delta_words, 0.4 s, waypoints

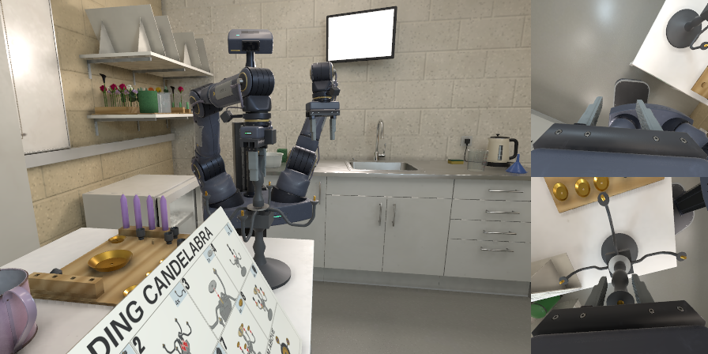R -21 152 775, 0 100 0, 34 0 94, 44. L 204 86 1112, 2 99 -11, -97 0 -22, 60. Base. Camera 1330, 0 20 98, 100 1 0

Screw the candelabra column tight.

R right 0 ccw 38 L right 0 tipaway 0
